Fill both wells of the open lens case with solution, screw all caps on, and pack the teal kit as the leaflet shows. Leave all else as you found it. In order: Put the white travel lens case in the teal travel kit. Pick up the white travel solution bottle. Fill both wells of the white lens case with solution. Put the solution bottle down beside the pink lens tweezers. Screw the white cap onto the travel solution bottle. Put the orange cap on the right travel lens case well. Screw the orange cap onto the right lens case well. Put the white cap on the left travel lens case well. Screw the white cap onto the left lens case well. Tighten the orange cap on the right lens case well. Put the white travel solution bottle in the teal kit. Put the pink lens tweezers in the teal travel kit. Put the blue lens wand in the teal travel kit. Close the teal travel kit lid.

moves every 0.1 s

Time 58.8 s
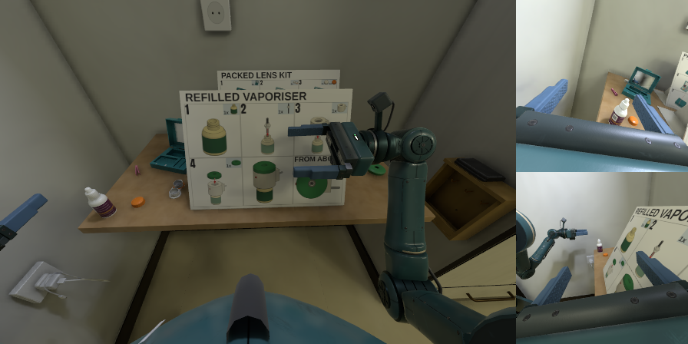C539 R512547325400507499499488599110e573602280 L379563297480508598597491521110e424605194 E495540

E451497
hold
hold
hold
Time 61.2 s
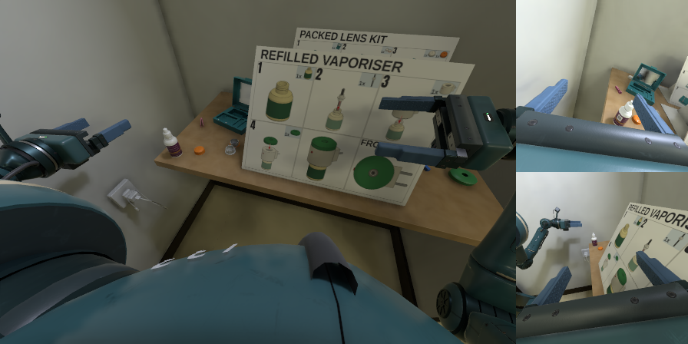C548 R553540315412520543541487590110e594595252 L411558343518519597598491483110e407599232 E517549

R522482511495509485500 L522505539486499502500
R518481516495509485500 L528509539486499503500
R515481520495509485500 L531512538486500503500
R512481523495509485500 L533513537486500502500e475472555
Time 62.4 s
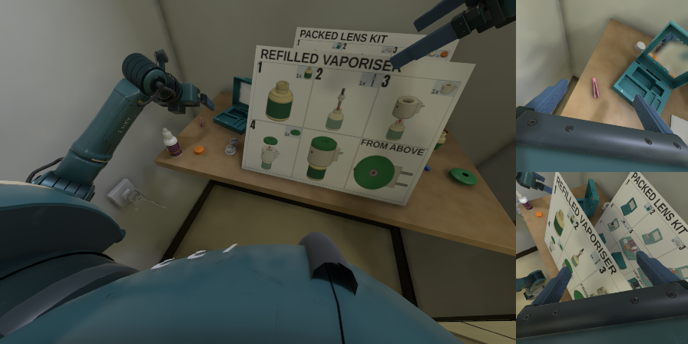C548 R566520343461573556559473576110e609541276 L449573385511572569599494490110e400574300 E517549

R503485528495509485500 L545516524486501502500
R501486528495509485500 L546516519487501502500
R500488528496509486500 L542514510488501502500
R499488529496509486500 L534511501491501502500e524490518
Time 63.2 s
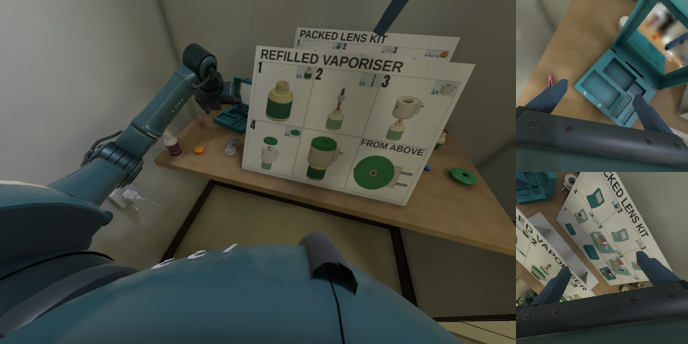C548 R567512363503587550563459566110e590515286 L471582393508587549599496491110e422569317 E517549

hold
R499501500500500500500
hold
R499498500 L500497500
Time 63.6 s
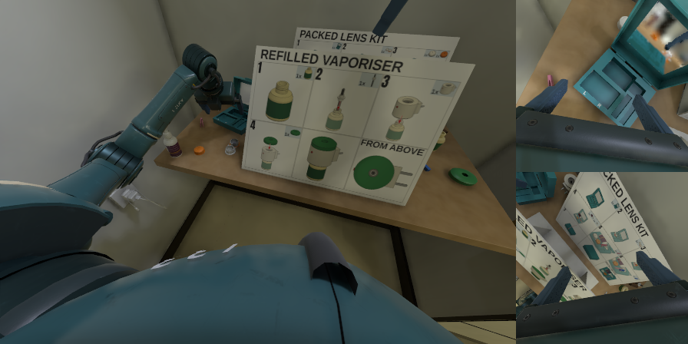C548 R567512363503587550563459566110e589515286 L471582393508587549599496490110e422569317 E517549

R500491500e500491500 L500491500e500491500
R500484500e501483500 L500484500e500483500
R500477500e500477500 L500478499e500478500
R500474500e498474500 L500474499e501476501
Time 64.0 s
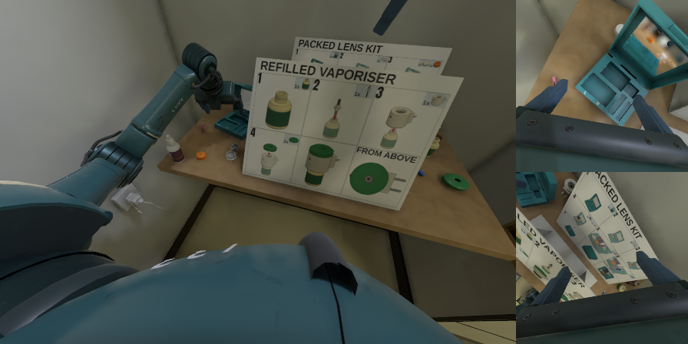C548 R567511363503587550563459566110e589514286 L471581393508587549599496490110e422569317 E517549

R499472500e498473500 L500472500e501475502
R500476499e499476500 L500475500e500476501
R500480500e500479500 L500479500e500479500
R500481500e500480500 L500480501e500480500
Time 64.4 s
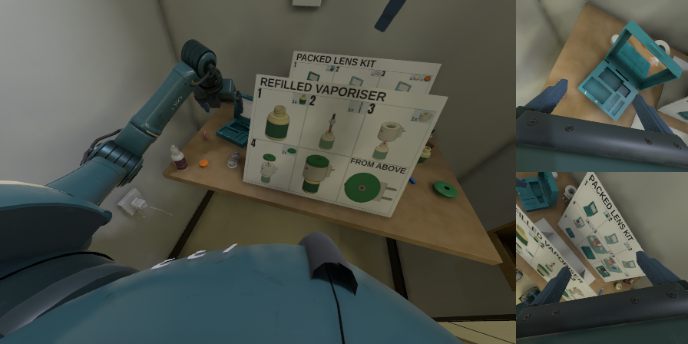C548 R567510363503587550563459566110e589514286 L471580393508587549599496490110e422569318 E517549

R500480500e500480500 L501481500e501480500
R500479500e500480500 L500480500e500479500
R500480500e500480500 L500480500e500479500
R500481500e500481500 L500480500e500480500
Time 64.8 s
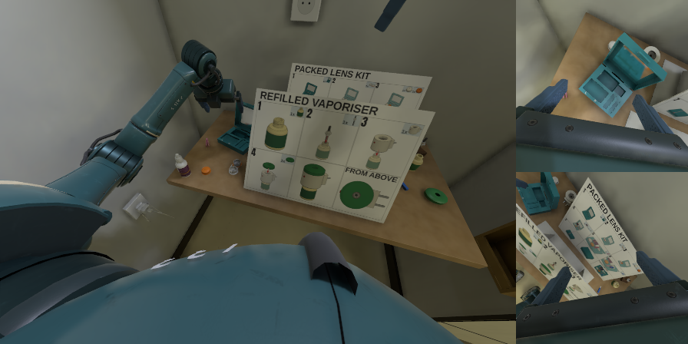C548 R567510363503587550563459566110e589513286 L471580393508587549599496490110e422568318 E517549

R500482500e501481500 L500481500e500481500
R500485500e502483500 L500484500e500482499
R500491500e503489500 L500491500e499487498
hold
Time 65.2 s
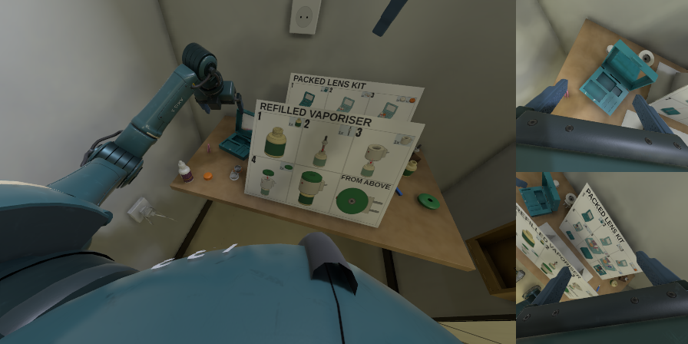C548 R567512363503587550563459566110e590515286 L472582393508586549599496490110e422569317 E517549

hold
hold
hold
hold
B502500504
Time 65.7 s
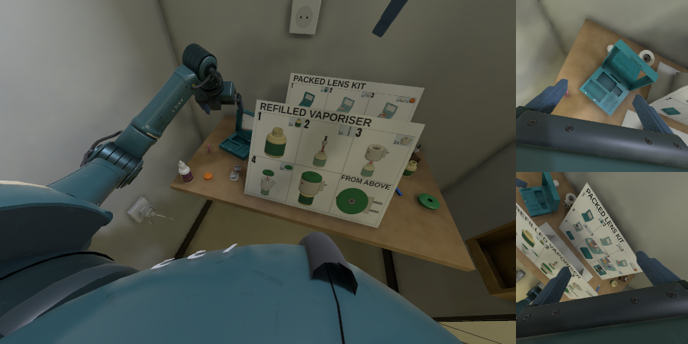C548 R567512363503587550563459566110e590514286 L471582393508587549599496490110e422569317 E517549

B507498516
B515496532
B524495548
B530494560
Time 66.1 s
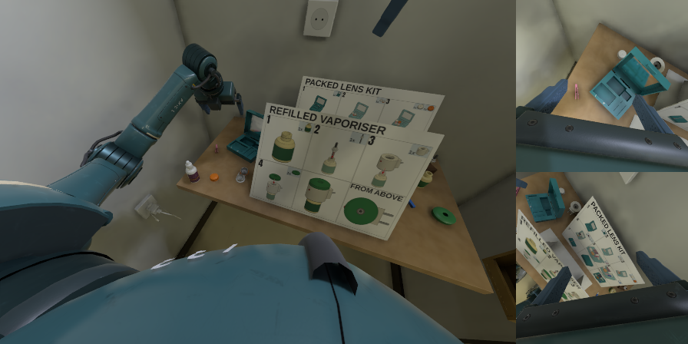C548 R567512363503586550563459566110e590514286 L471581393508586550599496490110e421569318 E517549

B533493568
B534493570
B532494567
B529495560
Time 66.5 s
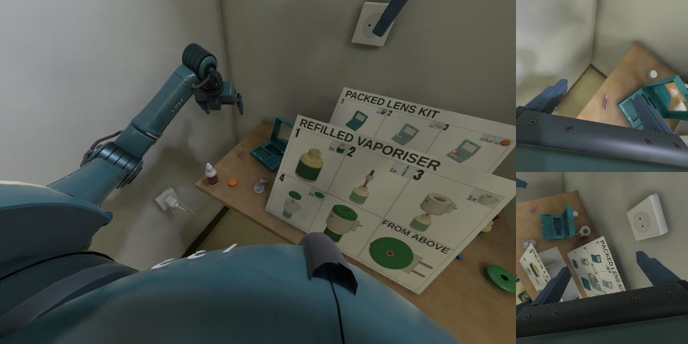C548 R567512363503587550563459566110e589514286 L471582393508587549599496490110e421569317 E517549

B523495549
B516496534
B508498517
hold
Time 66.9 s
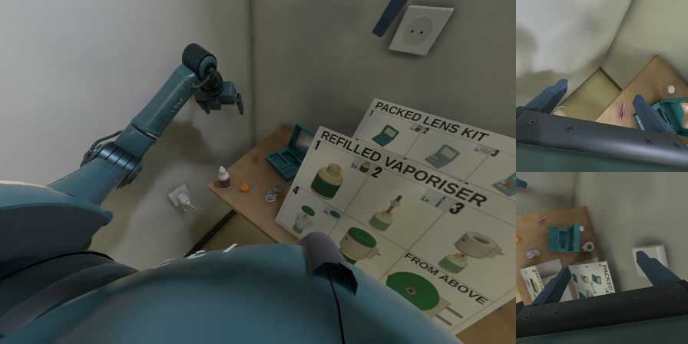C548 R567512363503587550563459567110e589514286 L471582392508587549599496490110e421569317 E517549

hold
hold
hold
hold
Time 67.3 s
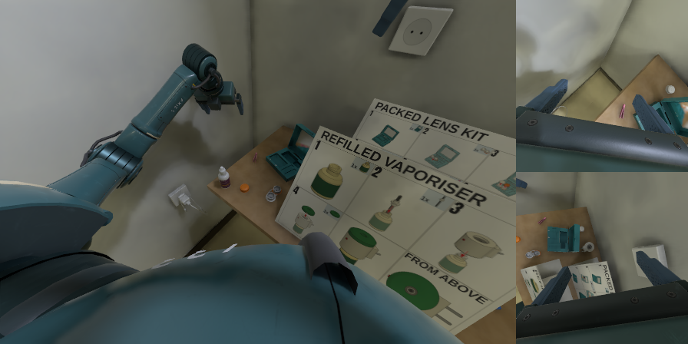C548 R567512363503587550563459566110e590514286 L471582393508587549599496490110e421569317 E517549

R500497500 L505495494499503501460
R500495500 L512491486497507503460e499490505
R500498500 L521495476496512505460e499489505
R500503500 L527503469495514506460
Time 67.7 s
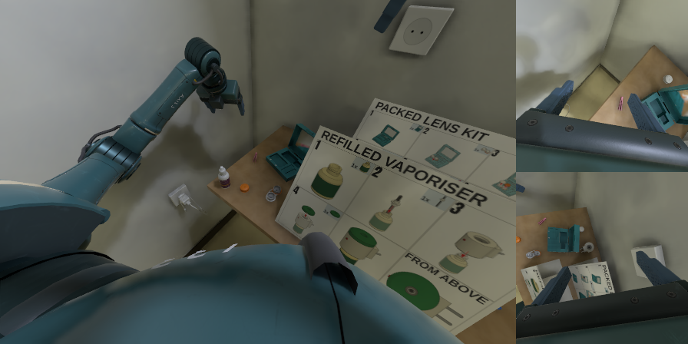C548 R567510363503587550563459566110e589513286 L475579389509588547599499483092e421566319 E517549

R500504500 L530511465495516505460
L531514465495516505463e503499502
L530517465494516505500e504498502
L529518466494516504500
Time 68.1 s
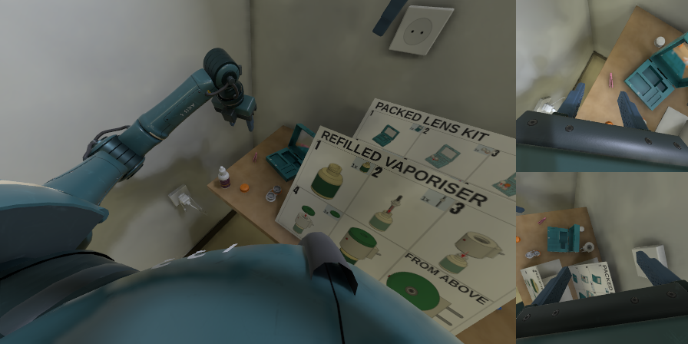C548 R567512363503587550563459566110e590514286 L489585372512592537591505458052e423566319 E517549

L529520466495517504500
L528521467495517504500
L528521467495516503500
L528522468495516502500
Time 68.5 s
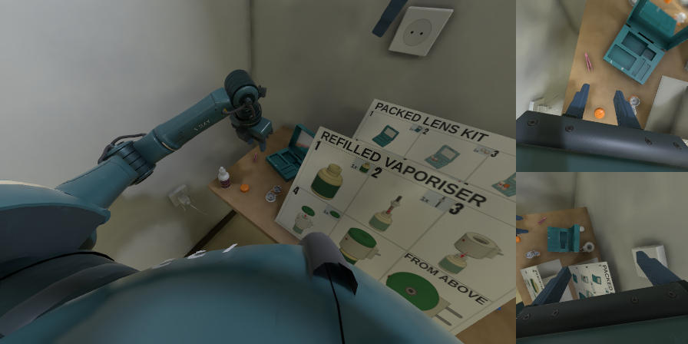C548 R567512363503587550563459566110e590515286 L501594358514595526578506437042e429570319 E517549

L528524468495517502500
L527525469495517502500
L525527471496517502500
L523529473496516501500
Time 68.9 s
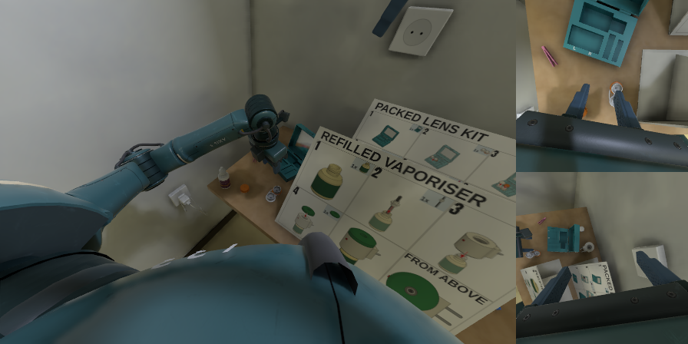C548 R567512363503587550563459566110e590514286 L513604345517597516560503420042e435575318 E517549

L518528480497514500500
L511523488497510500500
L505513494498506500500
L501504498
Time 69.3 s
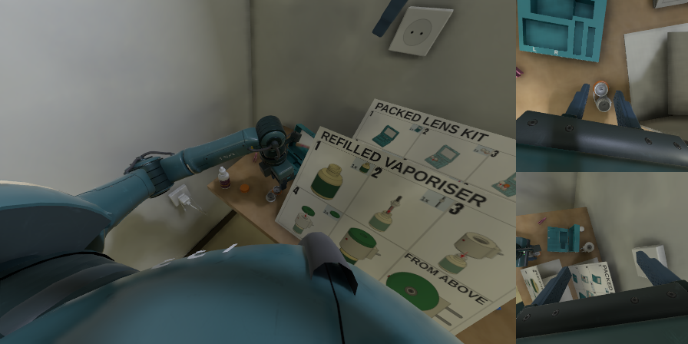C548 R567512363503587550563459566110e590514286 L518614338518598509546500411042e437578316 E517549

hold
hold
L499508500500499500500
L499516499
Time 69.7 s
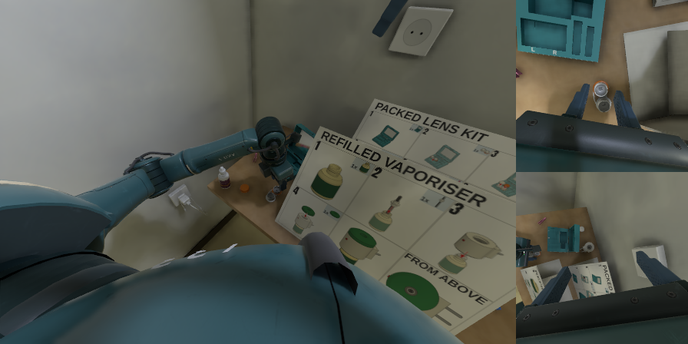C548 R567512363503587550563459566110e590514286 L518615338519598509546500411042e437579316 E517549

L499517499500499500500
L500512500
L500508500
L500507500
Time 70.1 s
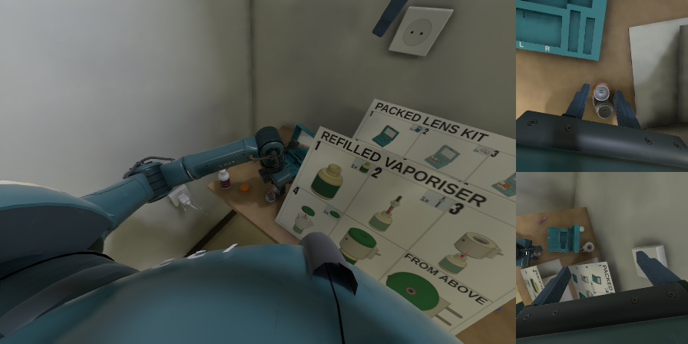C548 R567512363503587550563459566110e590515286 L518621338519598509547500412042e436581314 E517549

L500505500
L500503500
hold
hold
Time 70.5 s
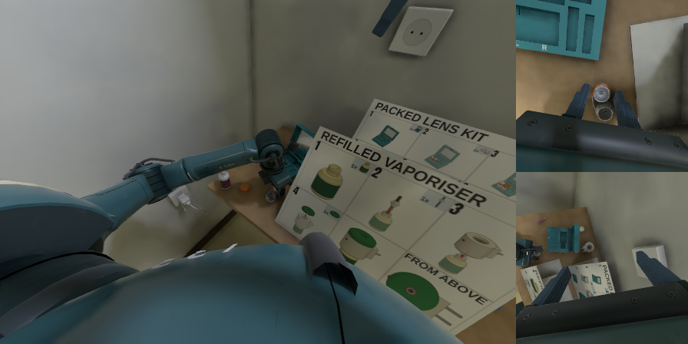C548 R567512363503587550563459566110e590515286 L518622338518598509547500412042e436581314 E517549

L500500500500500500480
hold
hold
hold
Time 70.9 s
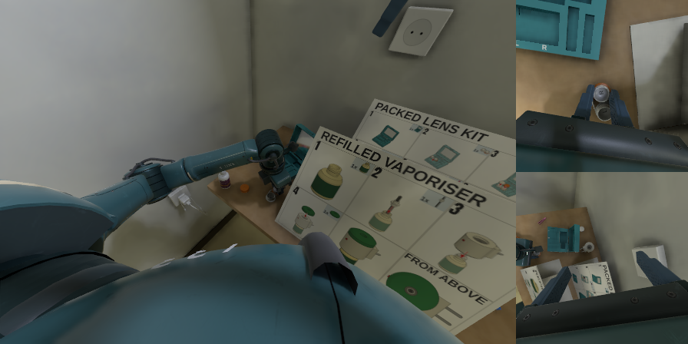C548 R567512363503587550563459566110e590514286 L518622338518598509547500412026e436581314 E517549

hold
hold
L500500500500500500495
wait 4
R500498500 L500493500
R500496500 L500486501
R500498500 L501481507498503502500
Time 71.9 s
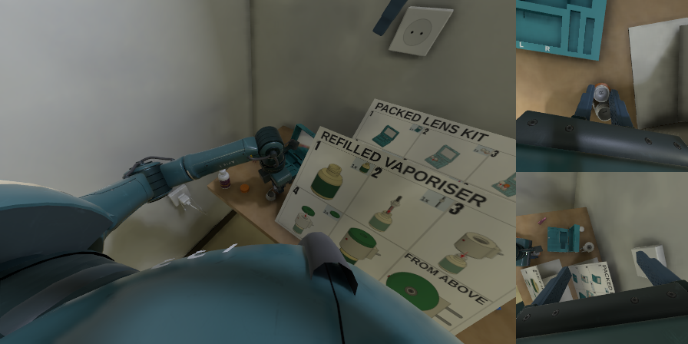C548 R567511363503587550563459566110e589514286 L518620338519598510547500412026e436580315 E517549

R500503500 L503479514495506504500
L506478528492510505500e526481516
L507480540490512506500
L508486542489512506500
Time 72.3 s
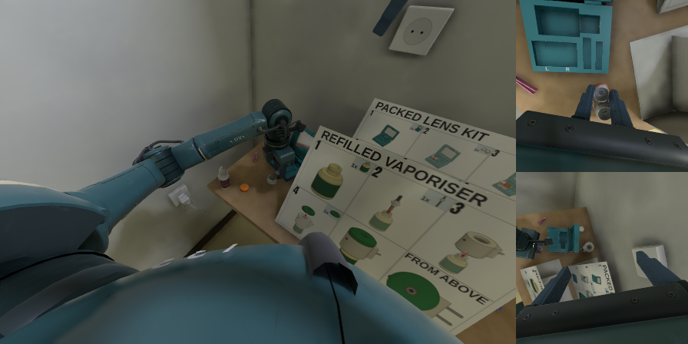C548 R567511363503587550563459566110e589514286 L520610349512599496535492407026e446572321 E517549

L508492540491511505500
L507499535492510504500
L505507529493508503500
L503511519496516500500
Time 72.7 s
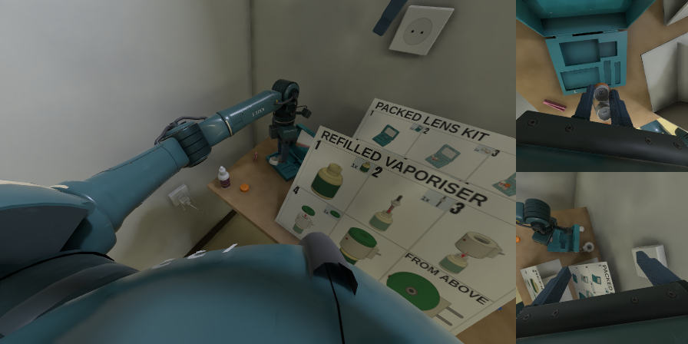C548 R567511363503587550563459566110e589514286 L523609364505598481522480404026e464559324 E517549

L501508509500533495500
L499503502502547491500
L499501500502552490500
L500500500502553490500
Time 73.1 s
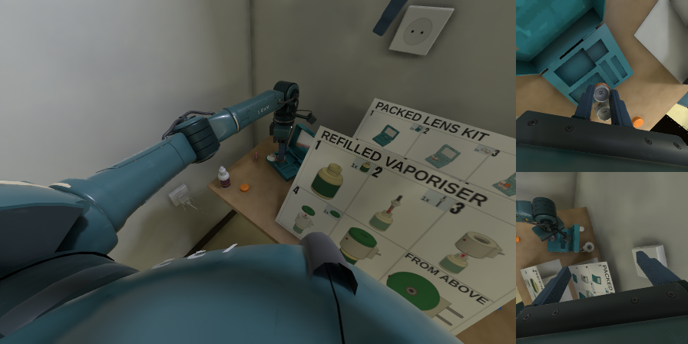C548 R567511363503587550563459566110e590514286 L523611366504598480462483409026e467557324 E517549

L500500500502553490500
L499500500502553490500
L499500500502553490500
L500500500501543491500
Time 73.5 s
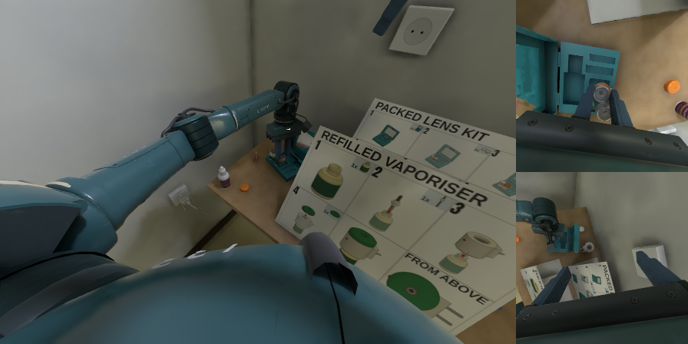C548 R567511363503587550563459566110e589514286 L523611366503598480407496462026e467555325 E517549

L501500500500523495500
hold
hold
hold
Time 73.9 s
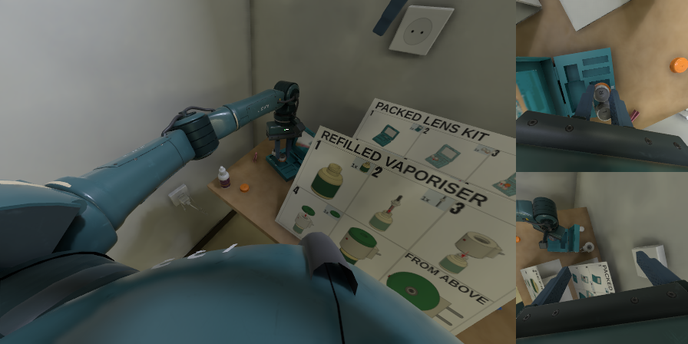C548 R567511363503587550563459566110e589514286 L523611366504598479402500482026e467555325 E517549

L499509501
L498517501499501500500
L498517500
L499510500
